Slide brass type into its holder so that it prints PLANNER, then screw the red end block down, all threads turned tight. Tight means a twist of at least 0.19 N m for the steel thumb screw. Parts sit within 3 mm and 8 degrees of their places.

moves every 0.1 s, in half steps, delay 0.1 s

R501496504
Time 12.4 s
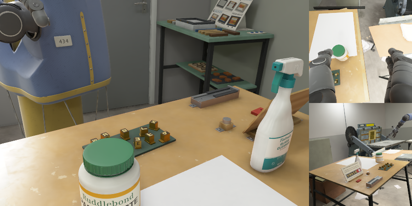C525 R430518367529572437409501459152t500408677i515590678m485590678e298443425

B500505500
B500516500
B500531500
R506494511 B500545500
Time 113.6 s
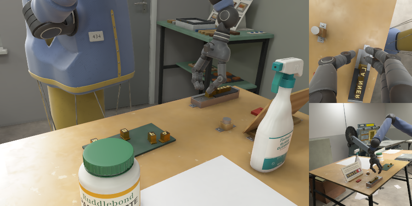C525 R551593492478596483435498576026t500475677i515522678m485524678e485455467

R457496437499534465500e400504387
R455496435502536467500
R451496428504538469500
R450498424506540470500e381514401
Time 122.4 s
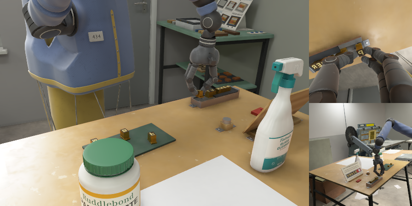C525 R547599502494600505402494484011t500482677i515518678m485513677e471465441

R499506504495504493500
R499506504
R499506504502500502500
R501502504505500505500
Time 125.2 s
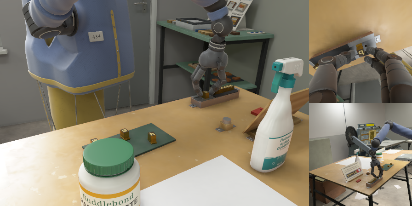C525 R555602506490599513401492486029t500473677i515526679m485524678e477472442

Rt500493500
R503492504
R503482504e497488507
R505464503
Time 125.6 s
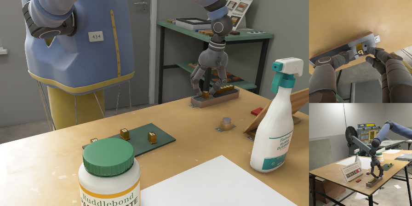C525 R555601506491599513401492486034t500470676i515527679m485527678e477472442

R508448500498500498500
R516442497495500497500t500500501
R523446493493500495500t500504501
R523462493493500495500t500505500
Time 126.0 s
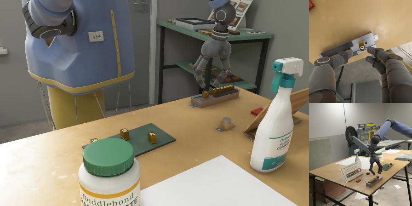C525 R558591505492599510401494486038t500467677i515528679m485527678e475465444

R518476497
R508488498
hold
hold
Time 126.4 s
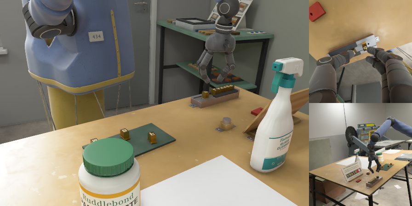C525 R561587504494599508401495486034t500471676i515528679m485527678e474461447

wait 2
Rt500497501i500503500m500504501
Rt500482505i500518504m500519504
Rt500464506i500535504m500538505
Rt500448501i500552500m500554500
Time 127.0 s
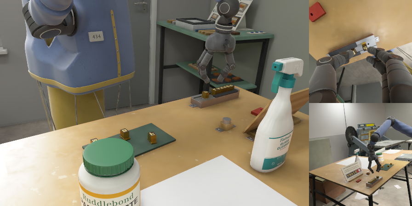C525 R561587504494599508401495486043t500466678i515532680m485532680e474461447

Rt500456496i500547496m500542497
Rt500474495m500529494
Rt500486495
Rm500506498
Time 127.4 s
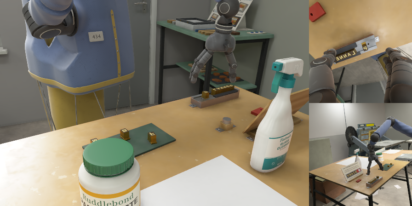C525 R561587504494599508401495486149t500414679i515587680m485584680e474461447

Rt500495498
R502498502498502498500t500508500i500492500m500492500
R506498501498504498500t500513500i500488499m500488500
R520498496497512496500t500513500i500490499m500489500
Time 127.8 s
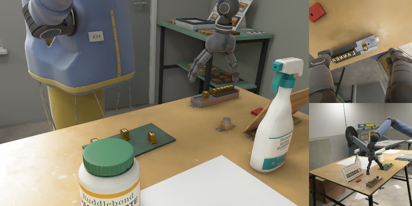C525 R561587503494600508401495487152t500409676i515588679m485588678e474461447

R536498487496526493500t500509499i500491499m500490499
R551498480493536487500t500507500i500489500m500489500e505514495
R561500476491544477500t500506500i500488500m500489500e500514488
R567498477493548473500t500506500i500488500m500488500e501520484
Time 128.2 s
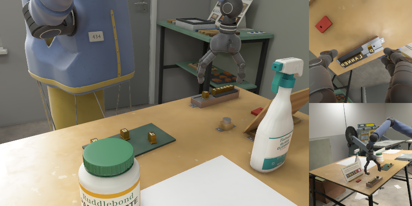C525 R568587500501600505400500504127t500424676i515574678m485573678e475463447

R566496475497548476500t500507500i500488500m500489500e505524485
R568498474499548486500t500507500i500488500m500489500
R570500474504548497500t500508500i500488500m500488500
R574502473506548511500t500508500i500488500m500488500
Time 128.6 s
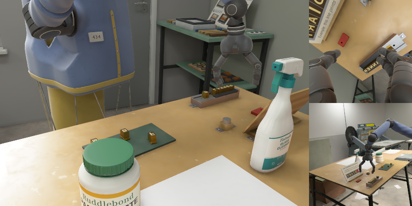C525 R583586493516599499409516538104t500432677i515559678m485559678e477467445

R574508471506548519500t500509500i500488495m500488496
R570524474504546522500t500509500i500488490m500488490
R563546479503540516500t500510500i500487483m500487484
R546564485500532508500t500509500i500489487m500488486
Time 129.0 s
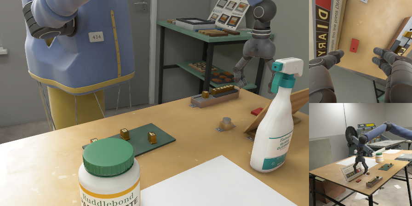C525 R598589487504600500427503568079t500442677i515543674m485544674e492476455

R527572491498520502500t500512493i500491492m500491491e542556518
R511558496498508500500t500512488i500497497m500497496
R502534500t500512484i500497499m500497499
R498514502t500512488
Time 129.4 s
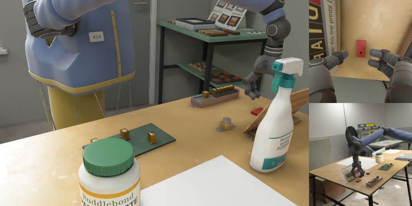C525 R605603483499600501439499579052t500457671i515531660m485531660e501487460

Rt500507498i500498500m500498500
Rt500505503i500493498m500493498
Rt500497501i500499500m500500501
Rt500500496i500501500m500501500
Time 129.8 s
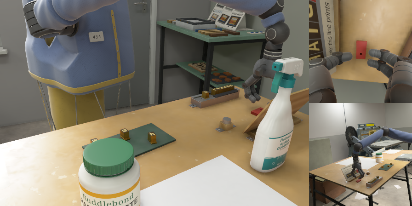C525 R605605484500600500439500579039t500467662i515528660m485528660e502488459

Rt500503495i500502501m500502501
R498504502t500503497i500502500m500502500
R495512505i500501500m500501500
R493520505
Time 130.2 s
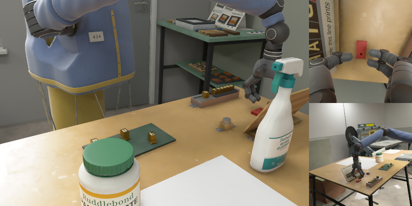C525 R605606484500600500439500579037t500469658i515529660m485529660e502489459

R495526505
R498526502
R498522502
R498512502
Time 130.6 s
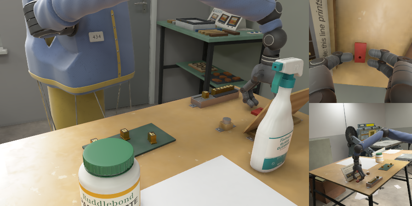C525 R604611484500600500439500579038t500469658i515529660m485530660e502492458

R498506502
hold
hold
hold
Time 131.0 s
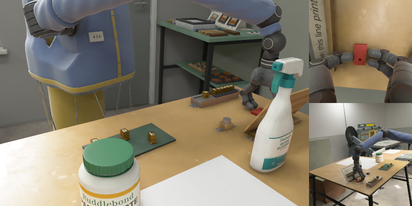C525 R604613484500600500439500579038t500469658i515529660m485530660e503493457

Rt500505500i500495500m500495500
hold
Rm500495500
Rt500503500i500495500m500495500
Ri500496500m500495500
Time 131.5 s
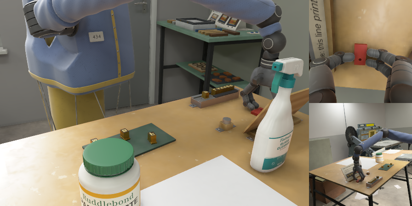C525 R604613484500600500439500579028t500474658i515525660m485525660e502493457

Rt500499500i500496500m500495500
Ri500500499m500500499
Rt500501499i500499499m500499499
R500496502t500503499m500500499
R501488504t500503499i500498500m500498499
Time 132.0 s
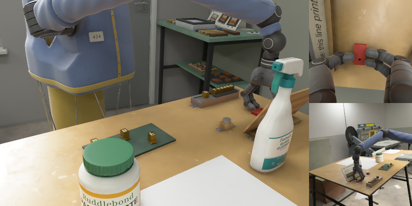C525 R604613484500600500439500579026t500473658i515522659m485522660e502493457

R499468504
R498442502t500503499i500497499m500497499
R493424504500492500500i500497499
R487420505500480500500
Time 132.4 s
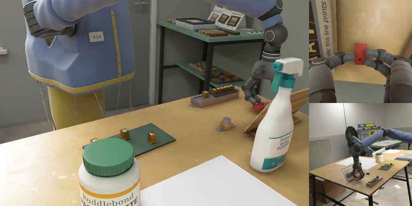C525 R604605484500600500438500579025t500474658i515522660m485522659e501490458

R471432508499460496500
R453456511496434489500e448438475
R437478512490414482500i500497499e431434459
R429492514485406474500e419440449
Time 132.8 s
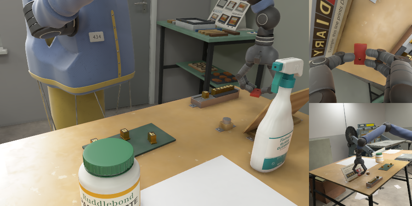C525 R597593486506600498414506550025t500474658i515522660m485522659e493477456

R428496516480402471500e417444449
R426498519474400472500e419446459
R428498518471402479500e430450473
R430500518469402488500e442456487
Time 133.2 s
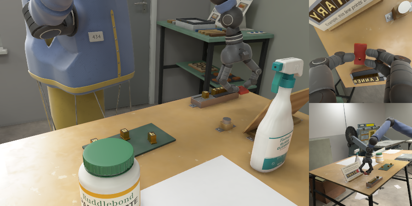C525 R582593489528596493406526477025t500474658i515522660m485522659e475463447

R434498515472404501500e456460496
R434498515476402515500e467462507
R436498515482404524500e478468514
R440496514490406531500e490474520
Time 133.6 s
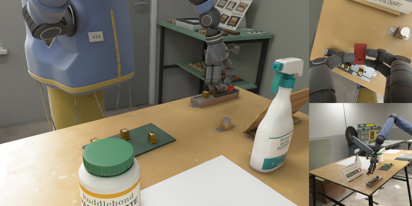C525 R568593492529596496445513417025t500474658i515522660m485522659e465453447

R442498513495406536500e503478526
R443504513501406535500e514486528
R443514513506408529500e518492527
R445532513508414521500e520500520
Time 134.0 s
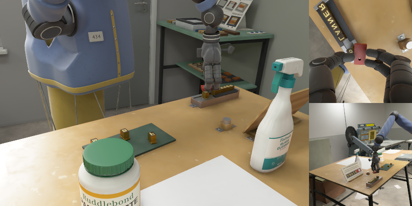C525 R555594495505600506510505401025t500474658i515522660m485522659e464447453

R453542511509426513500e523508514
R469532508507452505500e517510505
R485516505502476502500e510508500
Re506506499
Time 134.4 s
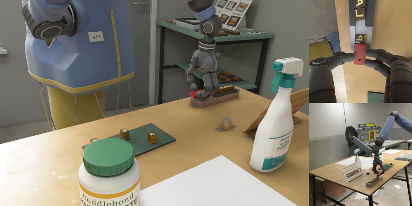C525 R546601497494599510552512416025t500474658i515522660m485522659e467446456

R499500504
hold
hold
hold
R503502504498500502500
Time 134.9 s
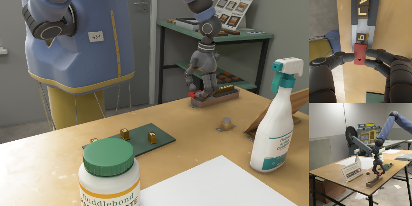C525 R545602497493599510554512417025t500474658i515522660m485522659e468447456

R507504505495498507500
R509508506494498509500
R507510507493498507500
R503510506495500505500
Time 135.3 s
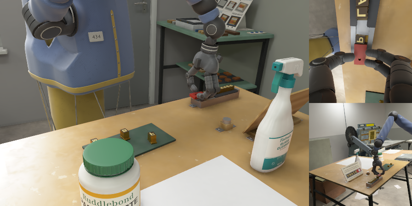C525 R547604498488599507554512417025t500474658i515522660m485522659e472447460

R500506502
R500504500498500498500
R500502500495500497500
R500502502491500494500
